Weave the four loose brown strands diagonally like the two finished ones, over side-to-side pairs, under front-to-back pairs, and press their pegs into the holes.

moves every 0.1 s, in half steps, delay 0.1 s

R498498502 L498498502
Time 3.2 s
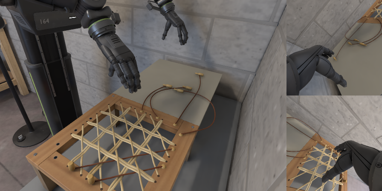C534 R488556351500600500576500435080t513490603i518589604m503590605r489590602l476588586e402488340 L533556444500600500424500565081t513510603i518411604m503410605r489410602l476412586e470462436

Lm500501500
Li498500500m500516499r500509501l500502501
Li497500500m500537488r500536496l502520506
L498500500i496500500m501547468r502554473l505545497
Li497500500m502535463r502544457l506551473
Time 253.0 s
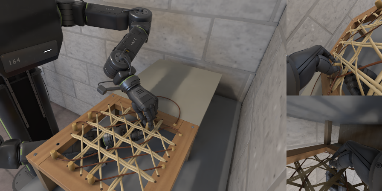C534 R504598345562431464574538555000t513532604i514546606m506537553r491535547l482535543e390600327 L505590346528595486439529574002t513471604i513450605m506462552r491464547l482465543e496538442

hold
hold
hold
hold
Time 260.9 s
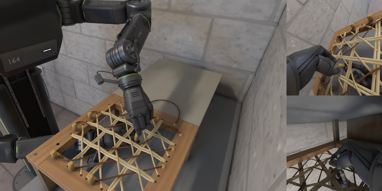C534 R496598336551439439585524547000t513532604i514547606m506537553r491536547l482535543e382604334 L497586336514599496467508594010t512477605i513445605m506463562r491466555l482467550e495528433

L498526500
L498524498
L498516498
hold
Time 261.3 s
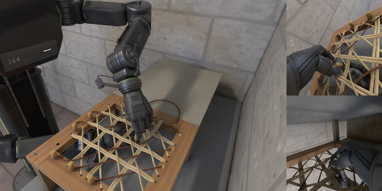C534 R496598336551439439585524547000t513532604i514547606m506537553r491536547l482535543e382604334 L497589336514599494467510594010t512477605i513445605m506463562r491466555l482467550e495531433

L498502500
Lt500497500i500502500
Lt500494500i500505500
hold
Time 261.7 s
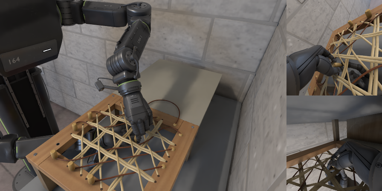C534 R496598336551439439585524547000t513532604i514547606m506537553r491536547l482535543e382604334 L497590336514599494467510594008t513475605i513445605m506463562r491466555l482467550e495531433

Lt500495500i501505500
Lt500495500i501505500
Lt500496499i500504499
Lt501492497i501508497m500500498r500500498l500500498
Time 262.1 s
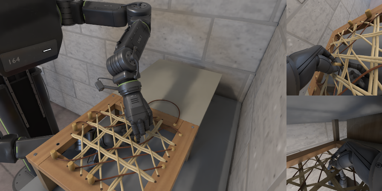C534 R496598336551439439585524547000t513532604i514547606m506537553r491536547l482535543e382604334 L497590336514599494467510594003t513471605i513449606m506463562r491466555l482467550e495531433

Lt501491496i501509496m500500497l501500498
Lt501489497i502510497r500500497
Lm500500497l501500498
Lr500500498
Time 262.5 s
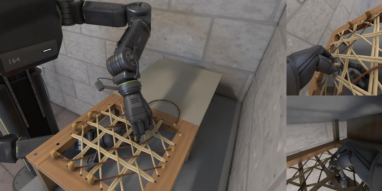C534 R496598336551439439585524547000t513532604i514547606m506537553r491536547l482535543e382604334 L497590336514599494467510594001t513470605i513450605m506463560r492466553l483467548e495531433

Lm500500497r500500498l500500498
hold
Li501511497m500500497r500500498l500500498
L498500500
Lm500500498r500500498l500499498
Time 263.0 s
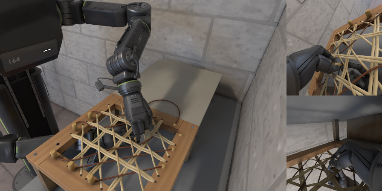C534 R496598336551439439585524547000t513532604i514547606m506537553r491536547l482535543e382604334 L497590336514599494467510594001t513470605i513449606m506463556r492467551l482467546e495531433

hold
Lm500499498r500499498
hold
hold
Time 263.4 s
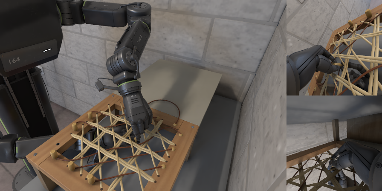C534 R496598336551439439585524547000t513532604i514547606m506537553r491536547l482535543e382604334 L497591336514599494467510594001t513470605i513450606m506463554r492466548l482466544e495532433

hold
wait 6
Rt501507498
Rt501503499i501496499
Rt500499500i500501500
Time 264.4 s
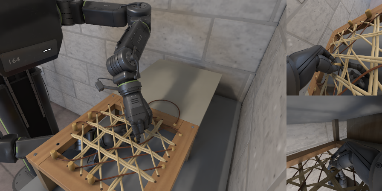C534 R496598336551439439585524547000t512532604i514547606m506537553r491536547l482535543e382604334 L497591336514599494467510594002t513470605i513449606m506462553r492466548l482466544e495532433

hold
Rt500499500i499502500
Rt500498500i499502500
Rt500496500i499504500
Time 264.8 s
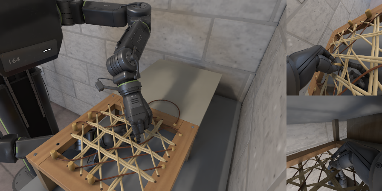C534 R496598336551439439585524547000t512530604i513549606m506537553r491536547l482535543e382604334 L497591336514599494467510594002t513470605i513450606m506462553r492466548l482466544e495532433

Rt500497500
Rm500500502r500500501l500500501
Rm500499504r500497503l500499504
Ri500500499r500499504
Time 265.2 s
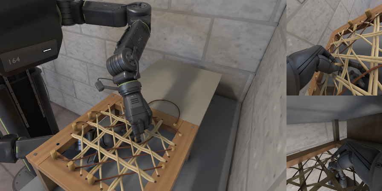C534 R496598336551439439585524547005t512527604i513552606m506537554r491536547l482535543e382604334 L497591336514599494467510594002t513470605i513450606m506462553r492466548l482466544e495532433

R491502506498500502500t501498500i500501499m500499506r500499503l500499502 L501480504
R478506514499500506500r500501504l501498503e494504501 L503456506e501470508
R454506529497502507500m499500504l501499503e457512518 L499438508e500460512
R427504546494504503500l501499502 L494436511498498498500e500460512
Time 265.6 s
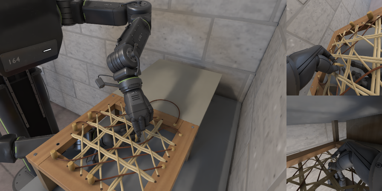C534 R495599337552440440584526547006t513526604i513553605m506536560r492535552l482532547e381604334 L498587336514599494467510594002t513470605i513450606m506462553r492466548l482466544e495530433

R424500549494504499500r500500502l500500501 L477452516498496498500
R436496540493504497500m500501501l500500501 L460472524495494497500
R460496526 L446490528495494497500
Rr500499501 L441498531495494497500
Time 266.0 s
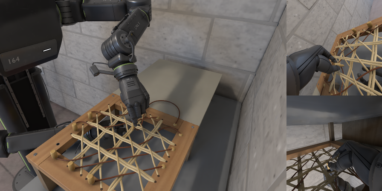C534 R483599344551438441585528545007t513525604i513554605m505536562r492535555l482532549e372606338 L494580339516599493465512593002t513470605i513450606m506462553r492466548l482466544e495525436

L447514524
R496498501500500498500 L462534513498496498500
L476550500
L484554493e499530482
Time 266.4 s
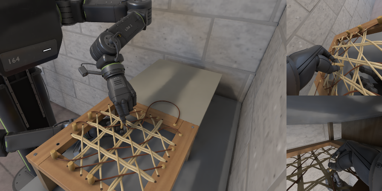C534 R482599345551438441585528544007t513525604i513554605m505537562r492534555l482532550e370606338 L486583342517598491463515592002t513470605i513450606m506462553r492466548l482466544e496527438

L490542492
hold
hold
hold
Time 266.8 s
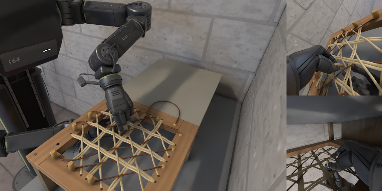C534 R482599345551437441586527544007t513525604i513554605m505537562r492534555l482532550e370606338 L485589341517598491463515592002t513470605i513450606m506462553r492466548l482466544e495531435

R498500502
hold
hold
hold
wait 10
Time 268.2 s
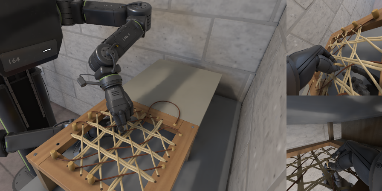C534 R482599345551437441586527544007t513525604i513554605m505537562r492534555l482532550e370606338 L485589341517598491463515592002t513470605i513450606m506462553r492466548l482466544e495532435

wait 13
Lt500491497i502511496r500499499l500499499
hold
hold
hold
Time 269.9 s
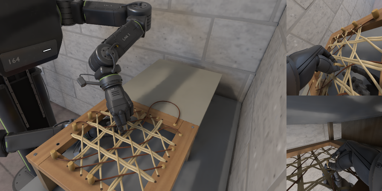C534 R482599345551437441586527544007t513525604i513554605m505537562r492534555l482532550e370606338 L485589341517598491463515592002t512471605i513451606m506462553r492465547l482465543e495532435

hold
hold
hold
hold
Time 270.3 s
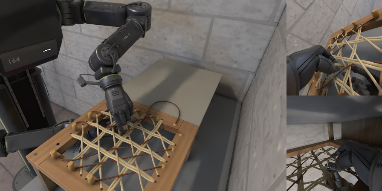C534 R482599345551437441586527544007t513525604i513554605m505537562r492534555l482532550e370606338 L485589341517598491463515592003t512472605i513451605m506462553r492465547l482465543e495532435

Lt502489497i501509497r499499500
hold
hold
hold
hold
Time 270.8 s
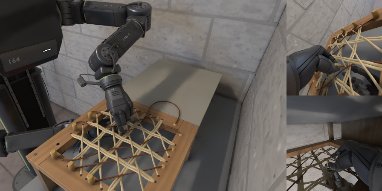C534 R482599345551437441586527544007t513525604i513554605m505537562r492534555l482532550e370606338 L485589341517598491463515592003t512472605i513451605m506462553r491464547l482465543e495532435

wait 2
R505494495501500496500
R510490488502502491500
R511490484
R509490484501500494500
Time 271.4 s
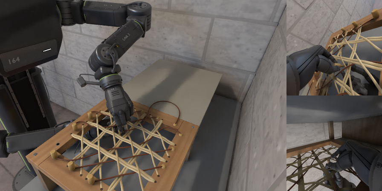C534 R483598344549437440586525544007t513525604i513554605m505537562r492534555l482532550e371606338 L485589341517598491463515592003t512472605i513451605m506462553r491464547l482465543e495532435

R504494489499500496500
hold
hold
hold
